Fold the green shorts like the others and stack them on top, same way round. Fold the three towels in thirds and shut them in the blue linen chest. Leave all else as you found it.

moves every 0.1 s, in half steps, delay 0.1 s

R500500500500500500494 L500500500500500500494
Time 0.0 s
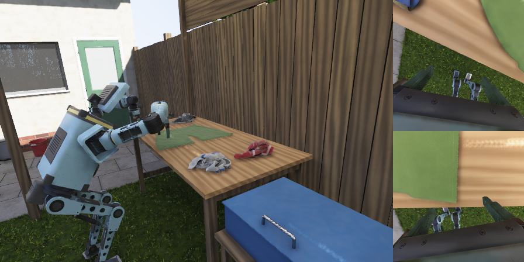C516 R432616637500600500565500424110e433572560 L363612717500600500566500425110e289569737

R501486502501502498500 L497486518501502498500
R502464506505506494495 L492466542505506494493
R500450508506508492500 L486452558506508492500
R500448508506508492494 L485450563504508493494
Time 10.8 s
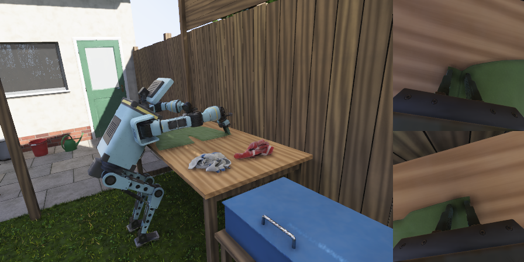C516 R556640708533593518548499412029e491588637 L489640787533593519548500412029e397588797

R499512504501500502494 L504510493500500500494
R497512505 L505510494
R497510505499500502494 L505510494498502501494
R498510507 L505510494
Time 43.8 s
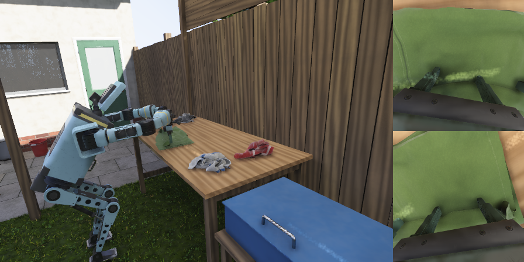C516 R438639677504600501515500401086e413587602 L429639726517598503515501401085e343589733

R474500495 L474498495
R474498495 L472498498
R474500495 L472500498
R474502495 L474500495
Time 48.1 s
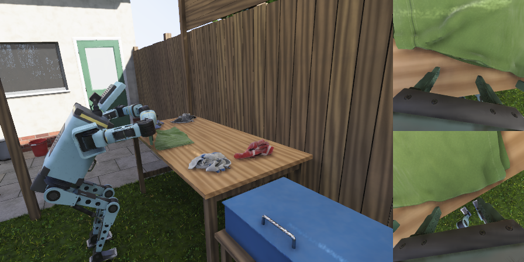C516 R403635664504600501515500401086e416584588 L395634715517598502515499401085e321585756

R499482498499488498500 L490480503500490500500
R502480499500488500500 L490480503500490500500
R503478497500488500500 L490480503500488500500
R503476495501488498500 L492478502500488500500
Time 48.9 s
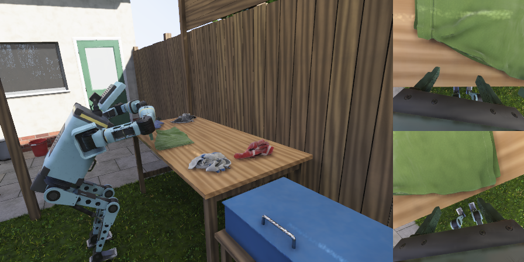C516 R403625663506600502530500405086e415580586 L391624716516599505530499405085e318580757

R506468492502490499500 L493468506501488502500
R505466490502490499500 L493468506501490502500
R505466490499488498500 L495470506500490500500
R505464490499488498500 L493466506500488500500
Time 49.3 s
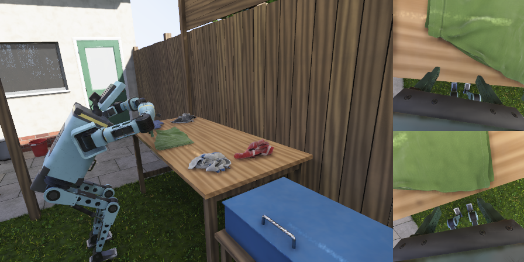C516 R404618661506600503539501408086e415576584 L389618717515599506538500408085e318577757

R505462490499490498500 L494464508500488500500e493472496
R507462489501490498500 L494464508500490500500e494474495
R505472490500492500500 L495474506500492500500
R503488495500496500500 L499488502
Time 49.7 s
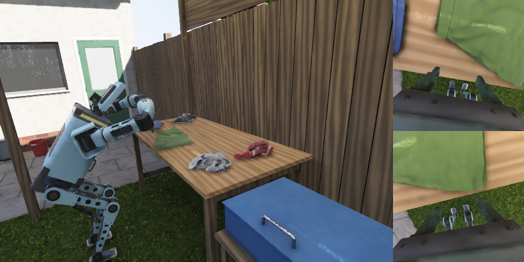C516 R406611659508600504545500411086e414573582 L388611719515599507545500411085e316572756

hold
hold
hold
B502502499
B505505496
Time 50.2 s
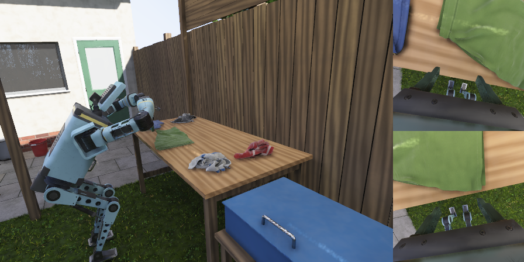C516 R406608658508600504548500412086e414572581 L388608719515599508548500412085e316571756

B510510492
B515515489
B520520486
B523524483
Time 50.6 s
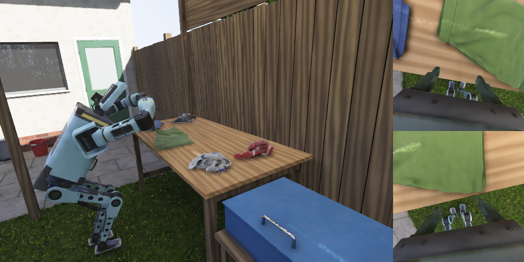C516 R408608660508600504547500411086e414572584 L390608721515599508546500411085e321571761

B527527480
B530530477
B532532476
B534533475
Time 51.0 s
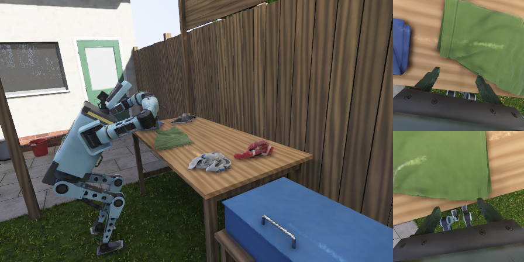C516 R414608668508600504542500409086e417572592 L400608730516599507541500409085e334571774

B535535474
B536535473
B536535473
B534534474
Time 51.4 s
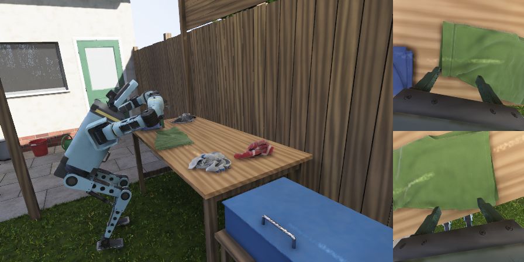C516 R425608679509600503533500406086e421572602 L417608742516599505533500406085e353571790

B533533475
B531531477
R500500500 B528528479
B525524482
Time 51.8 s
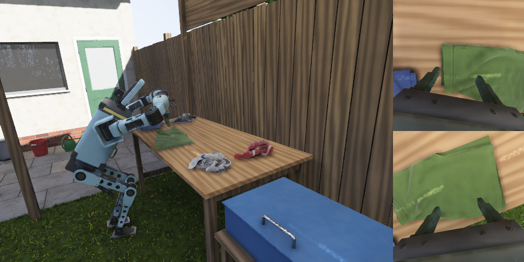C516 R436608688509600502526500403086e425572612 L432608752516599504525500403085e372571805

B521521484
B516517487
B512512491
B508508495
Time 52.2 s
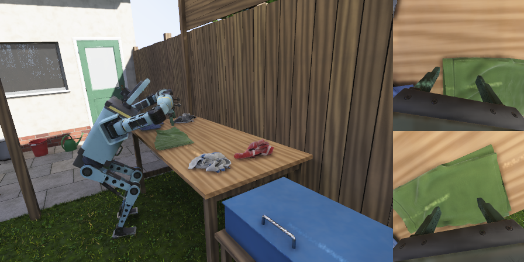C516 R443608694509600502521500402086e428572618 L443608757516599503521500402085e385571813

hold
L499500498
hold
hold
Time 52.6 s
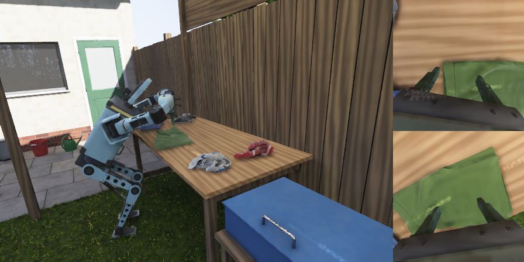C516 R444608695509600502520500402086e429572619 L445608758516599503520500402085e387572815

hold
R491502513499498498497 L500504508501516502500
R480504523501496498500 L498506515501530504497
R475504528501496498500 L498506520501534504500
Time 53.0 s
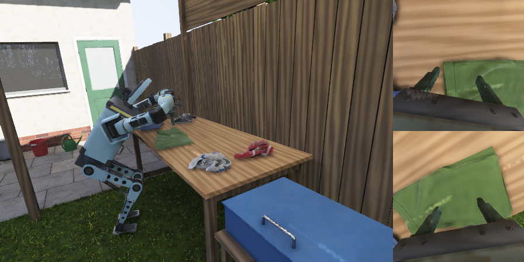C516 R444608695509600502520500402083e429572620 L445609758516599502515500401085e387572815

R477506528501496498500 L497506518503534503500
R477506528501496498500 L496506516503536503500
R476506526501496498496 L496506516503536503497
R479504527501496496500 L497506518501534504500
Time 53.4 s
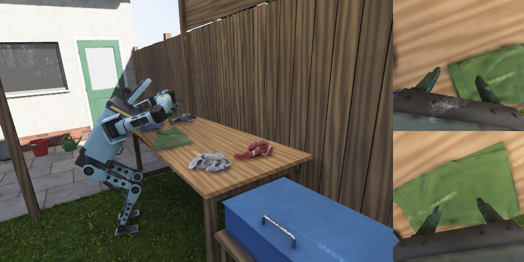C516 R438610702511599503524500403083e430572624 L444610762513599500488502401082e386575818

R479504527501496496500 L498506515502534506500e495502506
R479506527501496498500 L498508515504536505500e495502506
R480506525501496498497 L498506515503536503497e494506508
R480506525499496498500 L496506514501534504500e494508508
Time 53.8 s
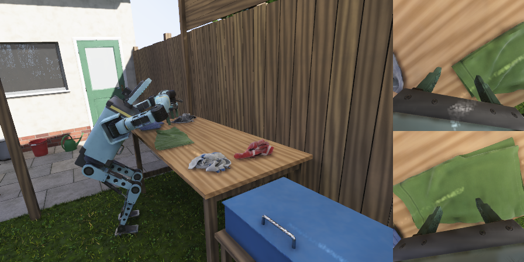C516 R434610707514599504526500403079e431571629 L443611766510599499465502406079e385576819

R481506527499496498500 L496508514501534504500e497506505
R481506527501496498500 L498508513503534503500
R480506525501496498497 L498506509503534503497
R482508524501496498500 L498508509503536503500
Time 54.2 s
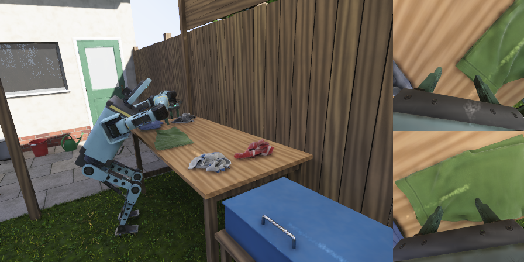C516 R429612713516599505529500404076e431570635 L443613769506600498438502421076e384577821

R483506526501496496500 L498506509503536503500
R483506526501496496500 L498506507504534505500
R483506526501496498497 L497506505502534506497
R485506525501496498500 L499506502501534504500
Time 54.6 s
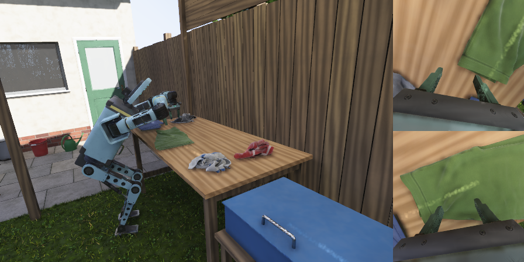C516 R425613718518598506532500405073e431570641 L442614771503600499421502438073e384579821

R485508527501496498500 L499508502503534503500
R487506527501496498500 L499508502501536502500e502500499
R487506525500496500497e495492525 L500508500498536501497
R487506525500496500500e495494525 L500506500498534501500
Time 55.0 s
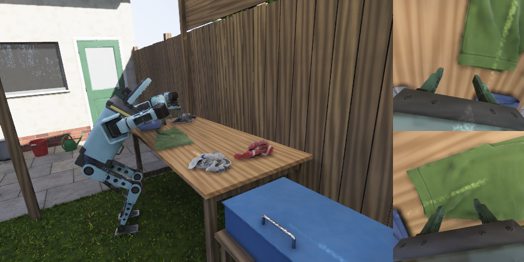C516 R422615725520598507535500406070e431570646 L442616771500600500406500465070e385580820

R487506525501496498500 L499506498498534501500
R487508525 L499506498498534501500
R487508525502498499497 L500506500498534501496
R485508525500496500500 L500508500498534501500
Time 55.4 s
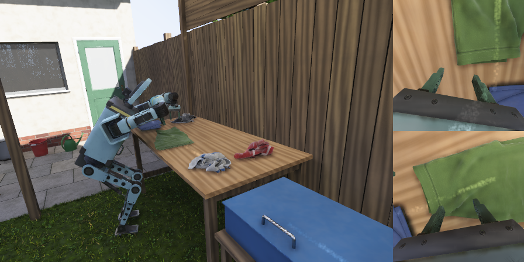C516 R419616730520598508538500407067e430569652 L442618771499600498400499491067e385582821

R487508525499496498500 L500508500498534501500e497502503
R487508525501496498500 L498508501498536501500
R487508525502496499496 L498506501498536501497
R489508524 L499508498498534501500
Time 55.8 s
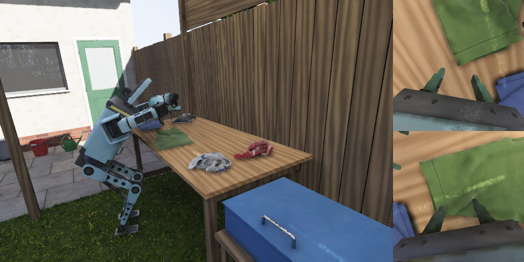C516 R415618736521597509540500408064e429570658 L442619771498600497402498518063e385583821

R489508524500498500500 L499506498496534501500
R486508523499496498500 L498506499496534501500
R486508523501496498497 L498508501498534501497
R488508522502496499500 L498508499498534501500
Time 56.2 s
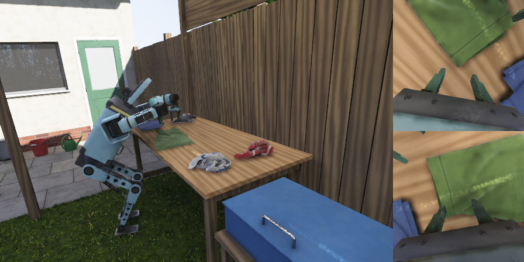C516 R412620741521597509542499409060e427570663 L441621771496600496410498543060e385585821

R490510522 L498506499498534501500e500498500
R488510522499496498500 L498506499498534501500
R488508522501496498497 L498506499498534499497
R488508522 L498508499498536501500
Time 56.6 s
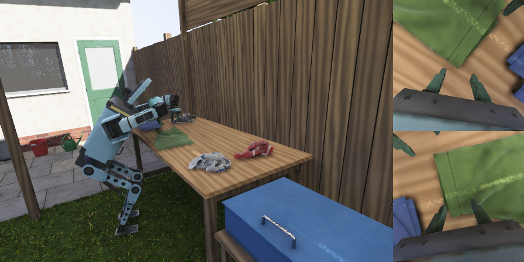C516 R410622746522597511545500411057e426572668 L441622771494600496424498566057e385585821

R490510522500498500500 L498508499498536501500
R490510522499496498500e490498522 L497508497498534501500
R489508520501496498500e491496517 L496508499498532501500e498492501
R491504513 L496504499498520501500
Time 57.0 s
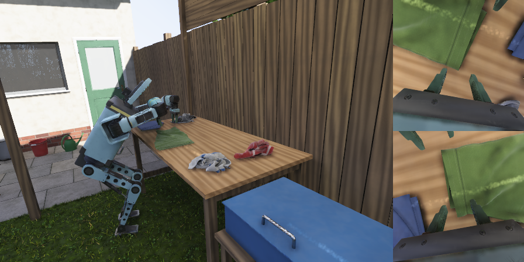C516 R407624751523597511547499412054e424572673 L440624770493600496445499583054e386587821

R497502505500500500497 L498500501500506500497
R500502500500500500497 L500500500500500500497
hold
hold
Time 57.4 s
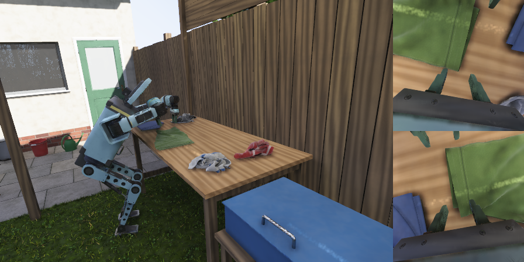C516 R406625753523597512548500412051e423572674 L440625770492600496453500588051e385586821

hold
R502516499497500505500 L500516494
R501532498497500509504 L499534490501500498500
R501540498495500510500 L498542488
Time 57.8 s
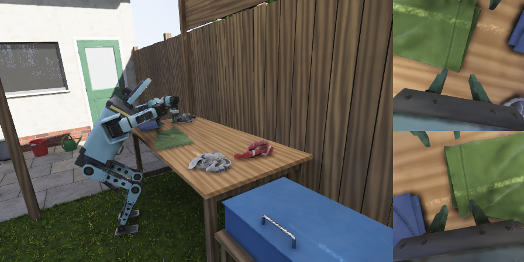C516 R406627753521597511548500412051e424573674 L439627770492600496453500588051e386587821

R501540498495500510505 L498540488501498498500
R502538499497500509500 L498538488501498498500
R502536499497500509500 L498536488501500498500
R502522499 L500522492
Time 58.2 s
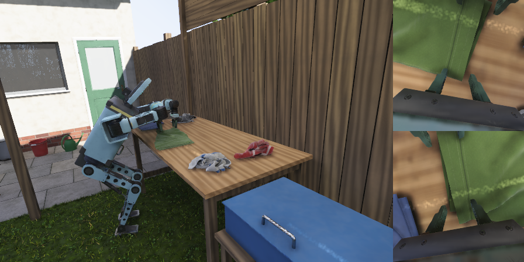C516 R407636752513599508548500412056e425580675 L439636767494600497452500588051e386591821

hold
R499500498
hold
R500500500
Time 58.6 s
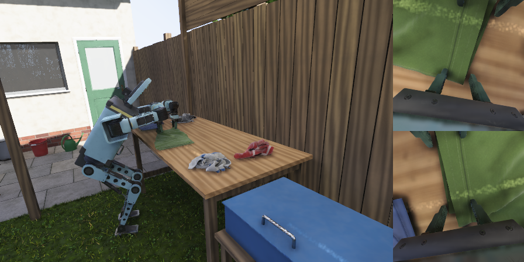C516 R407638752512599507548501412056e425582675 L439638766495600497452500588051e386592821

L501500502
R500502500 L501504502
R500506500 L500506500
R501508502 L500508500
R501508502 L500508500
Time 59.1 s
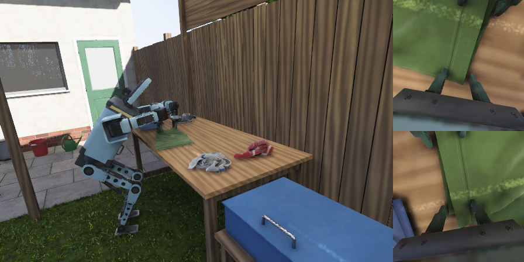C516 R407639752512599507548501412056e426582675 L439639766495600497452500588051e386593821

R502508499 L500510500
R502508499 L500510500
R500508500 L499508498
R500508500 L499508498
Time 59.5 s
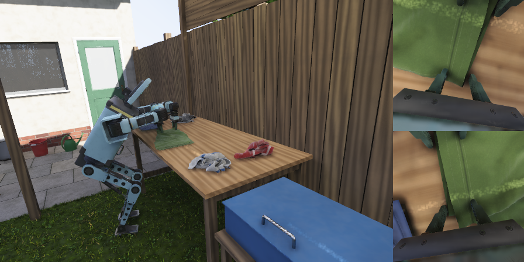C516 R407640752512599507548501412056e426583675 L439640766495600497452500588051e386594821

R502508499 L500508500
L500508500500500500500
hold
hold
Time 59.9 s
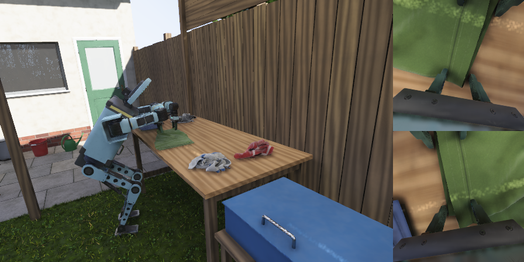C516 R407640752512599507548500412056e426583675 L439641766496600497452501588051e386594821

L500510500
R502508501
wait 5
L500508500
R502508499500500500493 L500508500501500502495
L499510498
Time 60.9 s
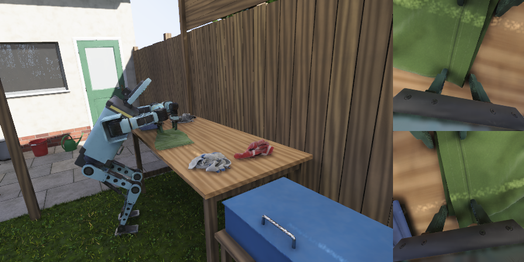C516 R407640752512599507548500412056e425583675 L439641766496600497452501588051e386594821

R503508497502500501493 L501510498502500501494
R503508497 L501508496
R503508497501500502494 L501508498501500502494
R505508494 L503510495
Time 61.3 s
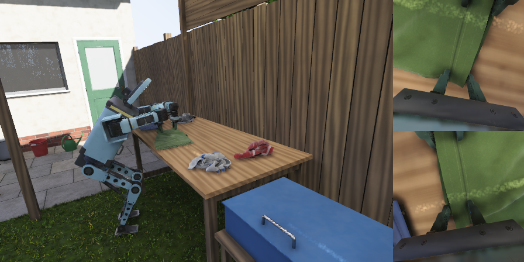C516 R408640751512599506548500412037e426583674 L439641765496600497452501588035e386594821

R503508497500500500494 L501510498501500502494
R505508494 L503508495
R503508495502500501493 L501508498502500501494
R505508494 L503510497
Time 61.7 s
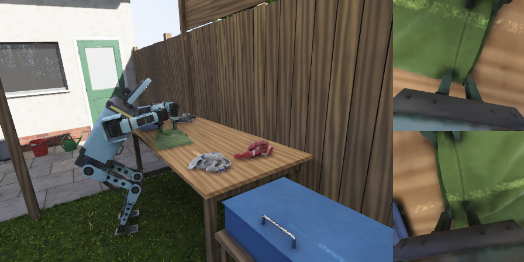C516 R408640750512599506548499412025e426583674 L440641764496600497452501588023e387594820

R503508497501500502494 L503510497501500502494
R505508494 L503508497
R503510495500500500493 L501508498501500502494
R505508494 L503510495
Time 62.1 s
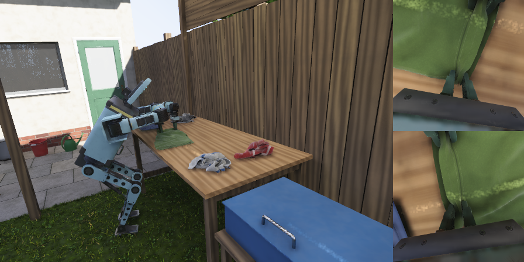C516 R409640749512599507548500412013e427583672 L440641764496600497452501588013e388594819

R503508495500500500495 L503510495501500502495
R505510494 L503508495
R505508494 L505508494500500500494
R504508493 L505508494500500500494
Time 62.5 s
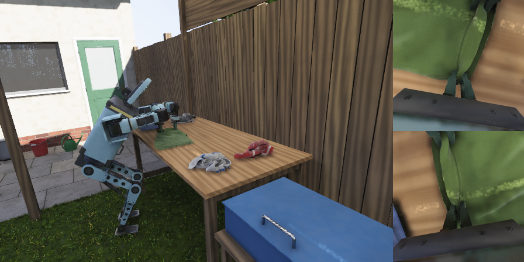C516 R409640749512599507548501412008e427583671 L441641763495600497452500588011e388594818

R504510493 L505508496500500500495
L503510497500500500495
R503508495
L502508499
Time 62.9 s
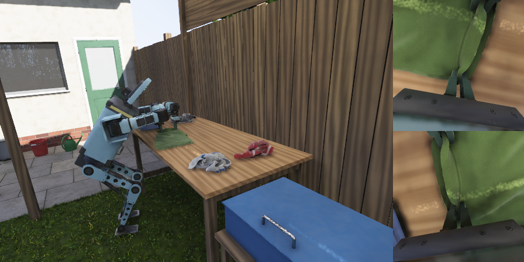C516 R409640748512599508548501412008e428583670 L441641762495600497452500588009e389594818

R501510498
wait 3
R501508496 L502506499500498500500
R501504496496500501500 L504502499
R503492495 L503492497
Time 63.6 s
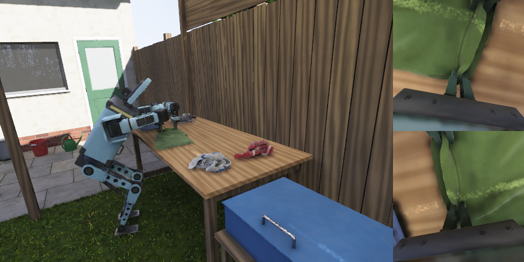C516 R410640748512599507548501412008e428583670 L441640762495600497452500588009e389594818

R502478493 L503476495502500499500
R502462493 L504460493
R502452493 L504452493
R504452493 L504452493
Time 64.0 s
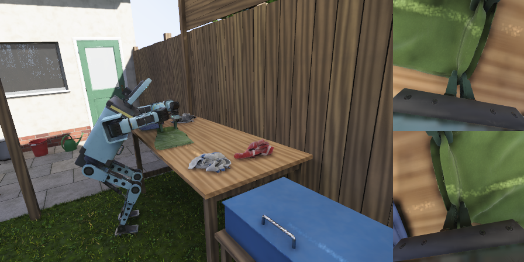C516 R410635747512599506548500412008e428581669 L442636761495600498452500588008e390592816

R504454493 L504456493
R505456490 L506456492
R505456490 L505456490e505464488
R505456490e497472490 L505456490e502452491
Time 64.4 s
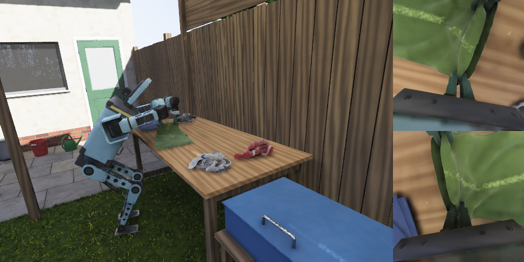C516 R411625745512599506548500412008e427576667 L443625759495600498452500588008e392587814

R503454491 L505456490e502458487
R505454490 L505456490e501458483
R507456489 L505456488e501458483
R507454488 L507454488e502462480
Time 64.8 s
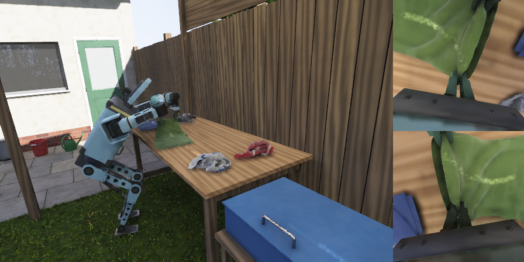C516 R412615743512599506548499412008e427570665 L444615757495600498452500588008e392577811

R505456488 L507456488
R502474493 L504472493
R501492498
hold
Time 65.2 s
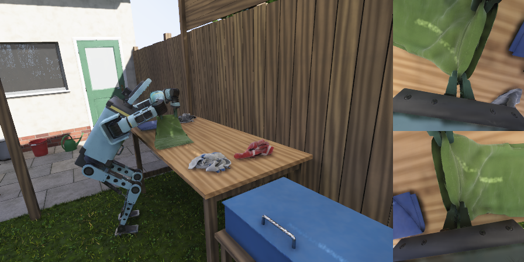C516 R414606740512599506548499412008e426567663 L445607754495600498452500588008e393571807

hold
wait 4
R500494500 L500494500
R500484500e501504504 L500484500e506510498
R498474501e502500506 L500472500e509512495
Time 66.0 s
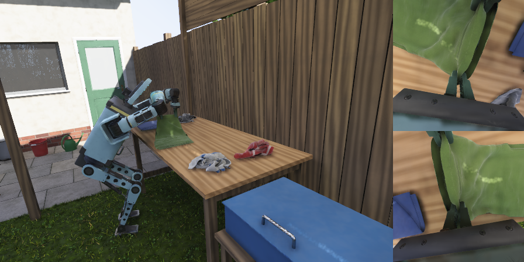C516 R414606740512599506548499412008e426566663 L445606754495600498452500587008e393571807

R498466501e499488504 L500464500e506500492
R498456501501500498500e497480505 L500456500499500498500e505488490
R500448500e495474506 L500450500e505482488
R500448500e493468506 L500446500e502474487
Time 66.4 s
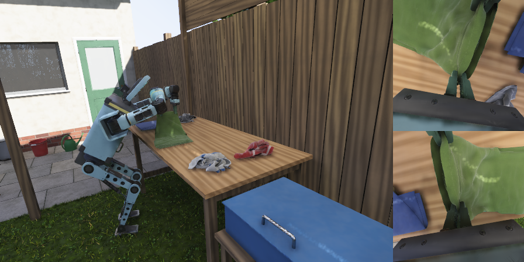C516 R414600740512599506547499412008e426564664 L445600754496600498452500587008e395571805

R500452500e493468504 L500452500e503468489
R500462500e495474504 L500464500e502474491
R500466500e496476501 L500468500e500474494
R500466500e496474501 L501466502e498468494
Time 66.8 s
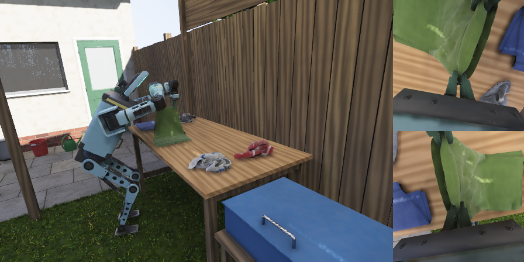C516 R414588740513599506548499412008e424558665 L445589754496600497451500587008e395565803

R500464500e496472501 L501462502e496464495
R498462501e494468502 L500460500e497458497
R498458501e494466502 L500458500e496458495
R500458500e494468502 L500460500e496460495
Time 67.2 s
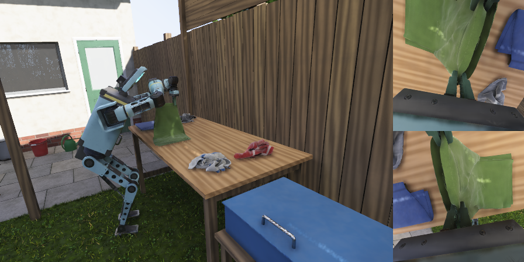C516 R414580740513599506547499412008e423551666 L445579755496600497452500587008e394557802

R500460500e494468502 L500460500e496460495
R499462498e494468502 L500462500e494460495
R498462499e494468502 L500464500e494462495
R498456501e492464502 L500456500501500498500e495456491
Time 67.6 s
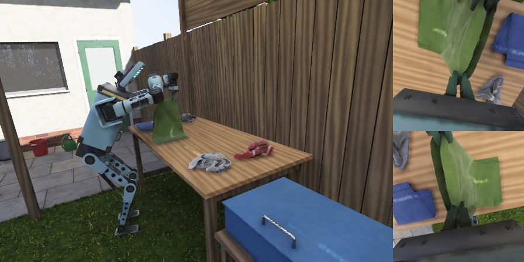C516 R414571740513599506548500412008e422544666 L445571755496600497452500587008e393548800

R500458500e490464503 L500456500e494456493
R500464500e492470500 L500466500e494464493
R500464500e490470501 L500466500e493462492
R500464500e490468501 L502464499e491458490
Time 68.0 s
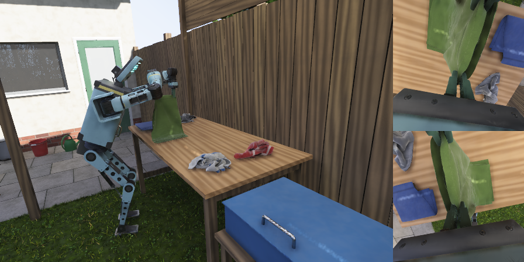C516 R413562740513599506548499412008e420537666 L445562754497600498452500587008e392540799

R500474500e489476499 L502476499499500502500e491464492
R502488499e492492502 L500490500e494482493
R502500499499498502500e497508505 L502502501
hold
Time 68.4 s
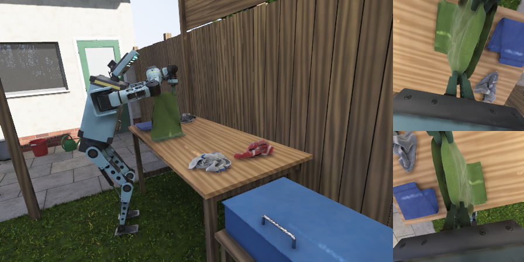C516 R414556740513599506548500412008e418532666 L445556754496600498451500587008e390533797

R500498500500500500500 L500500500
hold
hold
hold
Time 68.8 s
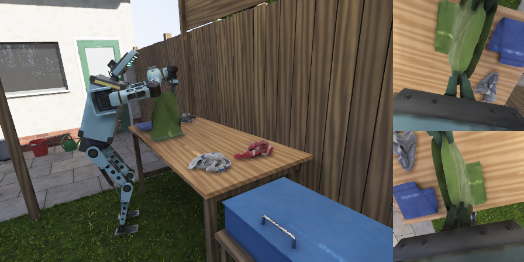C516 R414557740512599506548500412008e418533667 L445557754496600498452500587008e390533797

hold
hold
hold
hold
hold
